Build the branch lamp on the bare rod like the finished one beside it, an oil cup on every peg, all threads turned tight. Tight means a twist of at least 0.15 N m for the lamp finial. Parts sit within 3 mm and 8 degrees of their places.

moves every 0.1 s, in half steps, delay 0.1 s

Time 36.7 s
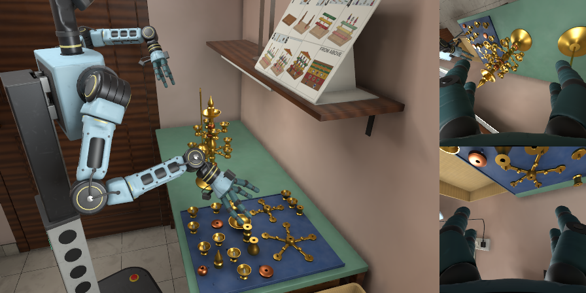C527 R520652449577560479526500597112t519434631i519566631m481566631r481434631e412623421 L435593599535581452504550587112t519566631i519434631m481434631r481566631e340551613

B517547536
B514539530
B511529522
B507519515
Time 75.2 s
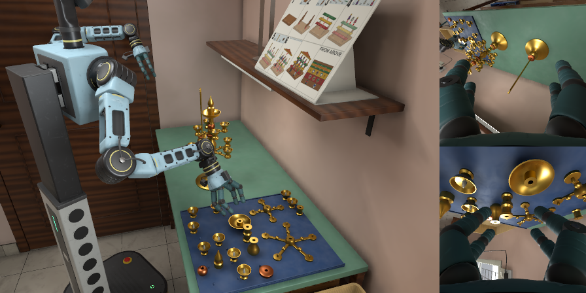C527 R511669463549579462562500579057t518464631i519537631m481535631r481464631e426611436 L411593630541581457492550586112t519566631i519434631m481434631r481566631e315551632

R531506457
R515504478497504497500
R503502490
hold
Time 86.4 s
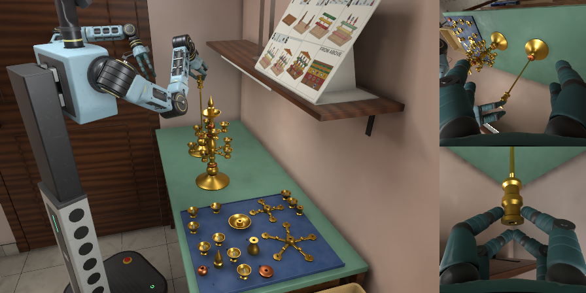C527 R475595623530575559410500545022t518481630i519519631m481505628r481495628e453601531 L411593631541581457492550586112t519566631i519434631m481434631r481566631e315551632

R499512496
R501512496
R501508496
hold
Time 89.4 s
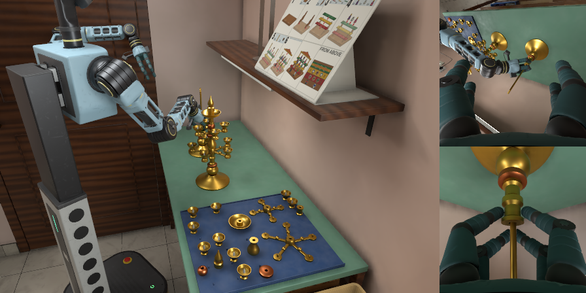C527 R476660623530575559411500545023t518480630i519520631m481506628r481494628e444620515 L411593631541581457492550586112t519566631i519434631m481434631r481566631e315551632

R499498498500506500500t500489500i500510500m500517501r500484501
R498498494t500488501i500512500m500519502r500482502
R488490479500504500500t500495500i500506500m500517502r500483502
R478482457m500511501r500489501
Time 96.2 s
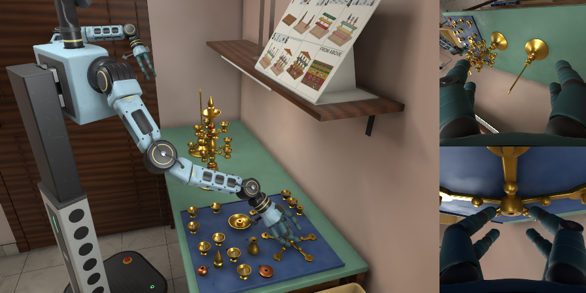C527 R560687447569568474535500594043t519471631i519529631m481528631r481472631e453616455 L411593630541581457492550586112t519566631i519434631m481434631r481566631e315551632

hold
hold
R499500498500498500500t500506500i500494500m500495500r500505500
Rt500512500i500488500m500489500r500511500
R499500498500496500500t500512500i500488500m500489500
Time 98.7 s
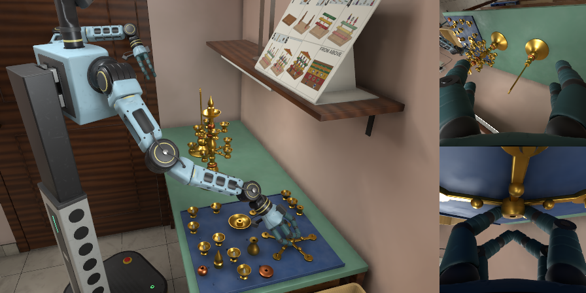C527 R560688447570568478531500595024t519481630i519521631m481505626r481494626e454615455 L411593630541581457492550586112t519566631i519434631m481434631r481566631e315551632

R482430515501492502500
R465422534502484506500
R440424558501474510500
R423432576503466514500e454464430
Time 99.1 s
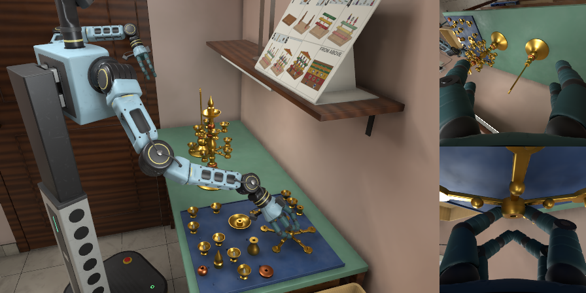C527 R559681448570568479529500596024t519481630i519521631m481505626r481494626e450612447 L412593630540581457492550586112t519566631i519434631m481434631r481566631e315551632

R406448589502462516500
R401460593502460518500
R397472592500460519500
R394480589500462519500
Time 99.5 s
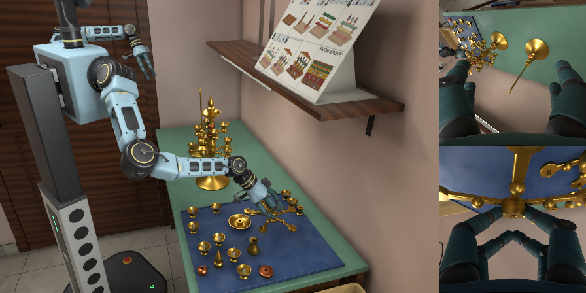C527 R544670463566575495508500600024t519481630i519521631m481505626r481494626e441607436 L411593630541581457492550586112t519566631i519434631m481434631r481566631e315551632

R391488586500464517500
R387492583500466517500
R384496580498466518500
R383498576497468516500
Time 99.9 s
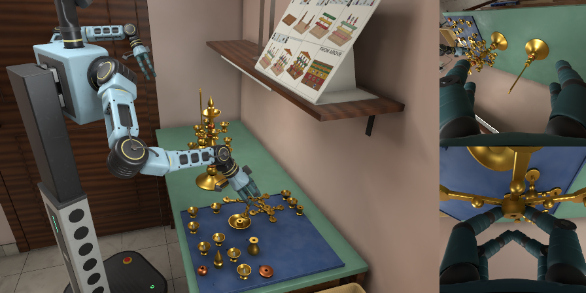C527 R527668478558581507487501599024t519481630i519521631m481505626r481494626e436602430 L411593630541581457492550586112t519566631i519434631m481434631r481566631e315551632

R380502573497472516500t500520492i500466483
R379506571497474516500
R376506570497476514500
R376510568495476515500
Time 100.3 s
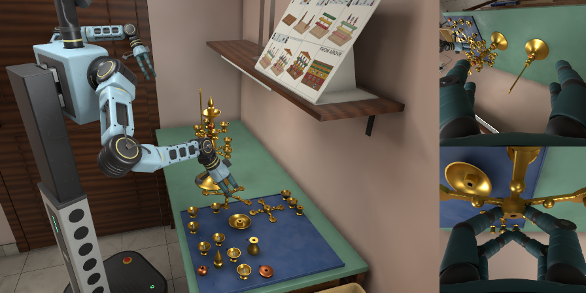C527 R507669491548586515470501595024t519481630i519521631m481505626r481494626e432600428 L411593630541581457492550586112t519566631i519434631m481434631r481566631e315551632

R376510568495478515500
R377510567497480514500
R379510571496480512500
R383510576496480512500e491542529
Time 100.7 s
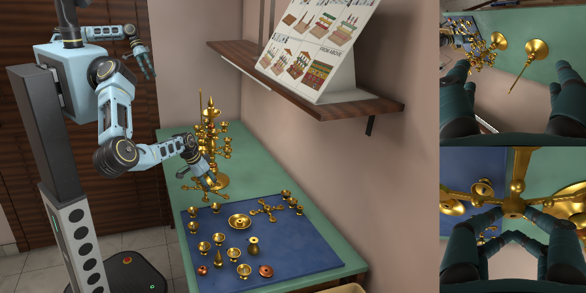C527 R486671503540590517458501591024t519481630i519521631m481505626r481494626e430601428 L411593630541581457492550586112t519566631i519434631m481434631r481566631e315551632

R387508583495480510500
R394506589497480510500
R402502599496480508500
R413498608498480507500
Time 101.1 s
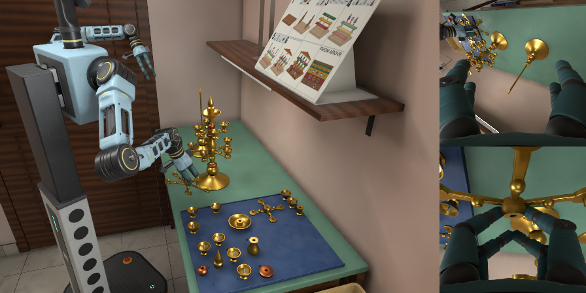C527 R467673517533593519448501585024t519481630i519521631m481505626r481494626e428609434 L411593630541581457492550586112t519566631i519434631m481434631r481566631e315551632

R425490616499478504500e493574594
R435480621501478502500
R446468623502478499500
R455456622506478498500
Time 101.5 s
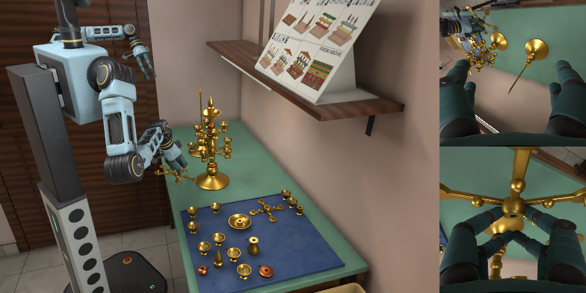C527 R454673536528594521438501579024t519481630i519521631m481505626r481494626e427622449 L411593631541581457492550586112t519566631i519434631m481434631r481566631e315551632

R466442618509478495500
R472428612510478492500
R478414604513478489500
R481402594515478488500
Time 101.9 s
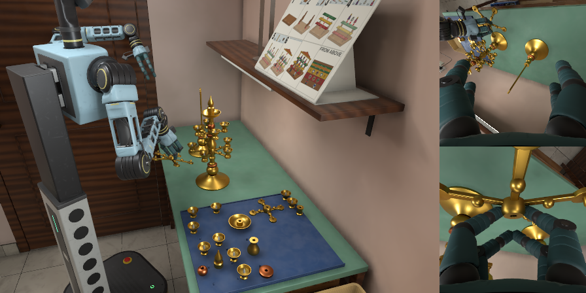C527 R447664558528592528429501570024t519481630i519521631m481505626r481494626e429629467 L411593631541581457492550586112t519566631i519434631m481434631r481566631e315551632

R486394586519480487500
R492388577521482486500e512502581
R500384572521484488500
R507380568521486488500
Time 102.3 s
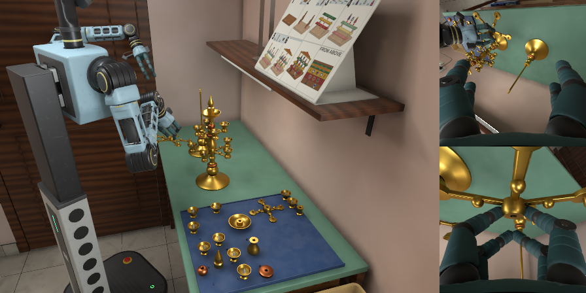C527 R445648574532586539421501561024t519481630i519521631m481505626r481494626e431631482 L411593631541581457492550586112t519566631i519434631m481434631r481566631e315551632

R517380566519488489500i501466482
R525382563519490487500
R537386563519494487500
R548388563517498489500
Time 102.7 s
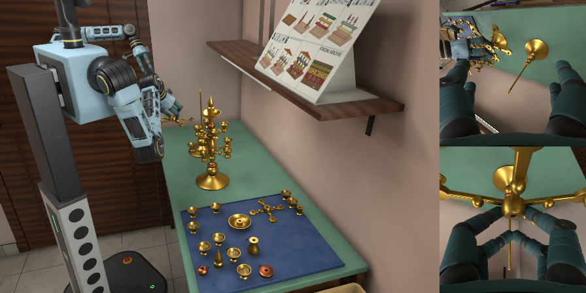C527 R447628586534579551416500555024t519481630i519521631m481505626r481494626e435629497 L411593631541581457492550586112t519566631i519434631m481434631r481566631e315551632

R561396563514502493500
R572402564513504493500
R579414567511506494500e531450580
R585422572509508495500e530444577
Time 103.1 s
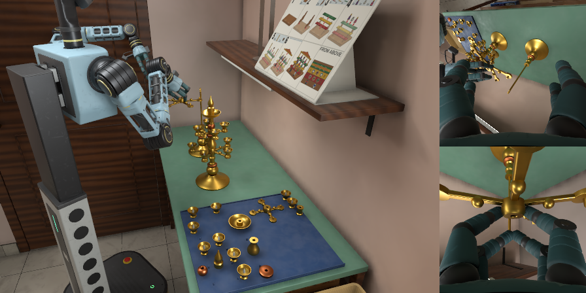C527 R456612597538573557416500555024t519481630i519521631m481505626r481494626e441623511 L411593631541581457492550586112t519566631i519434631m481434631r481566631e315551632

R583436577507510495500e524440574
R578450581505512496500
R557472577503510497500
R534492571504508499500
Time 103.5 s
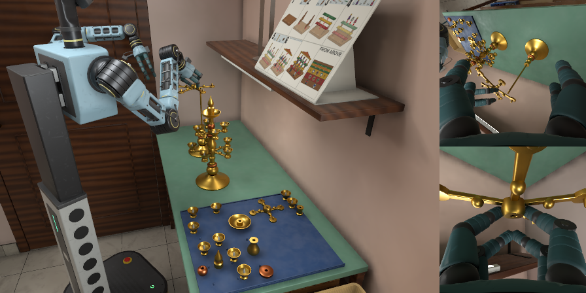C527 R472598612543569558419500559024t519481630i519521631m481505626r481494626e446613524 L411593631541581457492550586112t519566631i519434631m481434631r481566631e315551632

R512510551i501466482
R500518530502504499500i501466482
R497516510i501466482
Ri501466482
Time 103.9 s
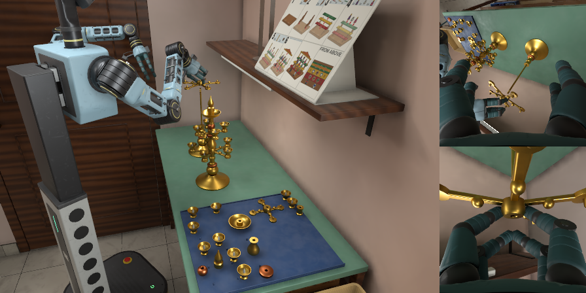C527 R476599623545568557422500562024t519481630i519521631m481505626r481494626e446608530 L411593631541581457492550586112t519566631i519434631m481434631r481566631e315551632

R499502496i501466482
Ri501466482
R499498496t499519493i501466482
Ri501466482
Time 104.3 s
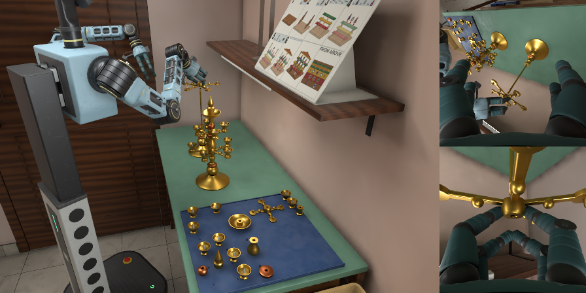C527 R476600623546568557422500563024t519481630i519521631m481505626r481494626e446608530 L411593631541581457492550586112t519566631i519434631m481434631r481566631e315551632

Ri501466482
R499496492t500520492i501466482
R501496491i501466482
Ri501466482
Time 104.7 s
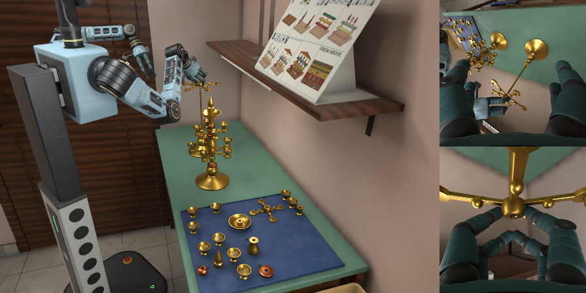C527 R476600623546568557422500562024t518481631i519521631m481505626r481494626e446608530 L411593631541581457492550586112t519566631i519434631m481434631r481566631e315551632

Ri501466482
Ri501466482
Ri501466482
Ri501466482
R498498494i501466482
R498504494497500503500i501466482
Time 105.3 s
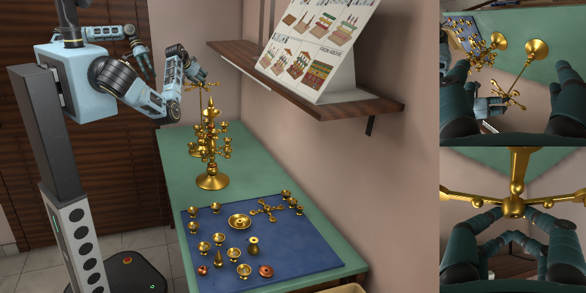C527 R476600623546568557422500563024t519481631i519521631m481505626r481494626e446608529 L411593631541581457492550586112t519566631i519434631m481434631r481566631e315551632

R498508494i501466482
R498510494i501466482
R500510494499500503500i501466482
R500510494i501466482
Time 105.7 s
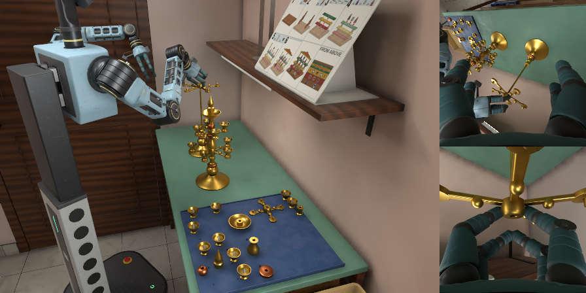C527 R476602623545569556422500563024t519481631i519521631m481505626r481494626e446608529 L411593631541581457492550586112t519566631i519434631m481434631r481566631e315551632

R501510496i501466482
R499510496i501466482
R499510496i501466482
R498506494i501466482
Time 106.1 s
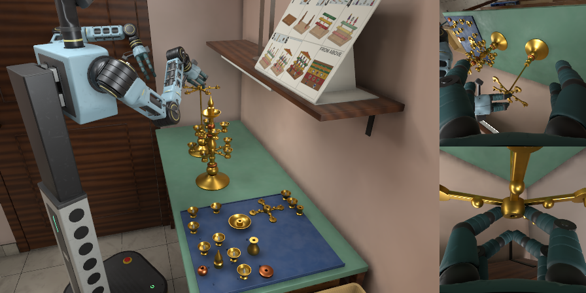C527 R476605623545570556422500563024t519481631i519521631m481505626r481494626e446609529 L411593631541581457492550586112t519566631i519434631m481434631r481566631e315551632

R498502494i501466482
Ri501466482
Ri501466482
Ri501466482
Ri501466482
R499508496i501466482
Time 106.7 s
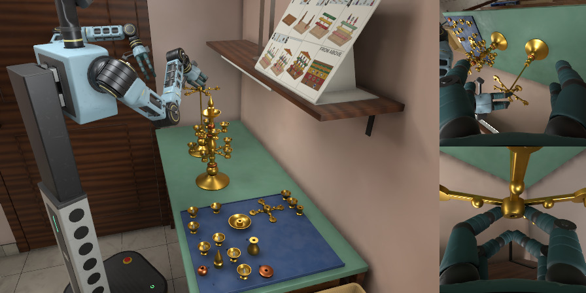C527 R476606623545570556422500563024t519481631i519521631m481505626r481494626e445610528 L411593631541581457492550586112t519566631i519434631m481434631r481566631e315551632

R501524496i501466482
R501546496i501466482
R501562496i501466482
R498582494i502466482
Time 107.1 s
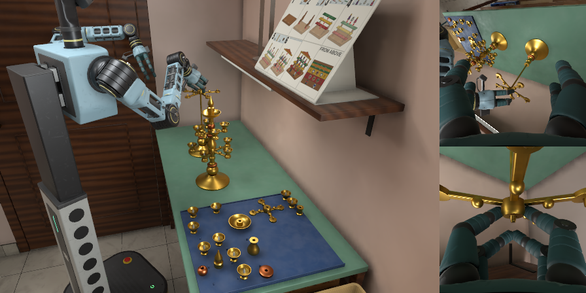C527 R476611623545570556422500563024t519481631i519521631m481505626r481494626e445611527 L411593631541581457492550586112t519566631i519434631m481434631r481566631e315551632

R498598494i502466482
R498608494i502466482
R500610494i502466482
R500608494i502466482
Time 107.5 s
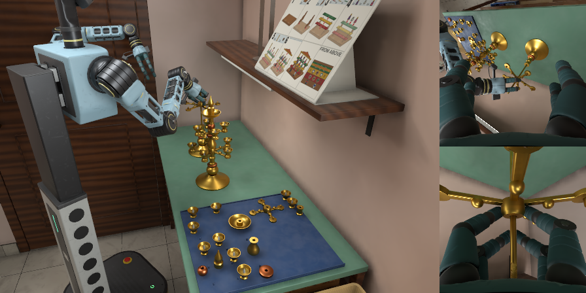C527 R476628623545570556422500563024t519481631i519521631m481505626r481494626e443616521 L411593631541581457492550586112t519566631i519434631m481434631r481566631e315551632

R498602494i502466482
R499588496i502466482
R499574496i502466482
R498554494i502466482
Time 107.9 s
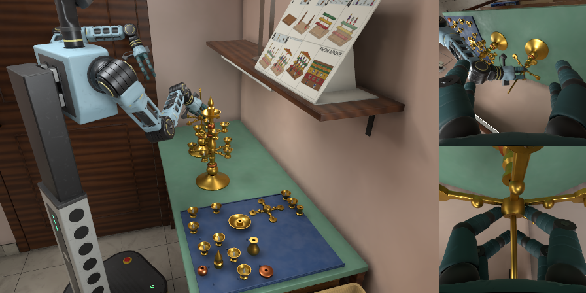C527 R476646623545570556422500563024t519481631i519521631m481505626r481494626e441620517 L411593631541581457492550586112t519566631i519434631m481434631r481566631e315551632

R500538494i502466482
R501518496i502466482
Ri502466482
Ri502466482
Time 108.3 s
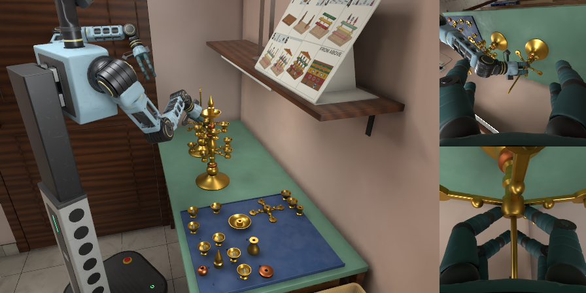C527 R476652623545570556422500563024t519481631i519521631m481505626r481494626e440621516 L411593631541581457492550586112t519566631i519434631m481434631r481566631e315551632

Ri502466482
Ri502466482
R499500496t500517494i501470485m500488493r500512493
R499500496500498500500t500507498i501487496m500495498r500505498
R499498496500496500500t500499500i500501500m500501500r500499500
R501498497500494500500t500497500i500503500m500503500r500497500
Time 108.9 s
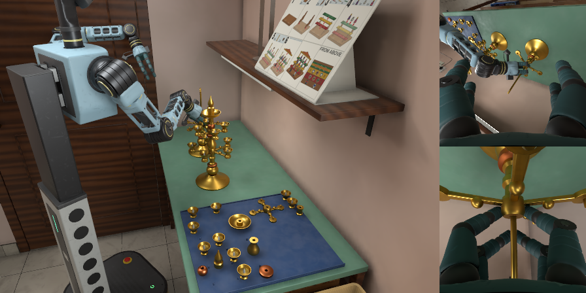C527 R476652623544570556422500562024t519481631i519521631m481505626r481494626e440621516 L411593631541581457492550586112t519566631i519434631m481434631r481566631e315551632

R501498497500494500500t500496500i500505500m500504500r500496500
R501498497502494499500t500490500i500509500m500515503r500485503
R499498496502494499500t500492500i500510500m500517504r500483504
R498490494t500495500i500508500m500517504r500484504
